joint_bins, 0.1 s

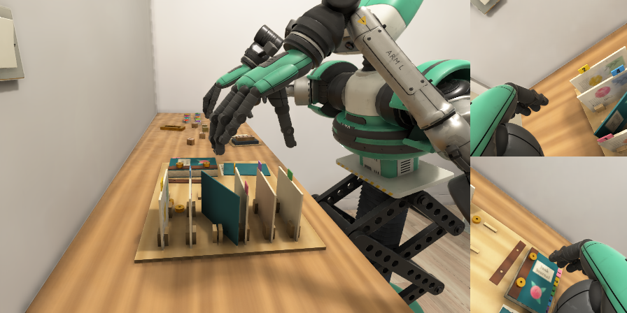R joints 96 33 -56 122 58 -115 75, 484 -77 194, 0 0 -100, 99 -11 0, 96, tips 15 -12 123, 21 106 124, 4 106 125, -13 107 122, -28 104 102. L joints 70 55 -19 116 61 -107 33, 524 284 216, 0 0 -100, -100 0 0, 96, tips 15 12 123, 21 -106 124, 4 -106 125, -13 -107 122, -28 -104 102. Torso joints 147. Base. Camera 655 674 330, -24 -92 -32, -97 24 3

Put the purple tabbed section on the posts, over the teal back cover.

127 129 128 128 128 129 127 255 128 128 128 128 128 128 128 128 128 128 128 128 128 128 128 129 127 127 128 127 127 128 255 128 128 128 128 128 128 128 128 128 128 128 128 128 128 128 128 124 142 126
